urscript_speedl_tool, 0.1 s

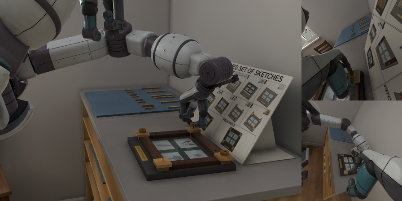R -96 44 681, 0 100 0, 38 0 93, 16, tips 24 32 133, 26 84 135, 8 55 93. L 151 376 1134, -1 100 1, 61 2 -79, 10, tips 24 -35 133, 27 -77 135, 9 -56 81. Base. Camera 427, 0 24 97, 100 0 0

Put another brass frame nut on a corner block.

speedl(in_tool([0.000, 0.000, 0.000, 0.00, 0.00, 0.00]), a=5) # right
rq_move(220) # right
set_thumb([0.000, 0.000, 0.000]) # right
set_index([0.000, 0.000, 0.000]) # right
set_middle([0.000, 0.000, 0.000]) # right
speedl(in_tool([-0.001, 0.002, 0.023, 0.00, 0.00, 0.00]), a=5) # left
rq_move(240) # left
set_thumb([0.000, 0.000, 0.000]) # left
set_index([0.000, 0.000, 0.000]) # left
set_middle([0.000, 0.000, 0.000]) # left
set_base([0.000, 0.000, 0.00])
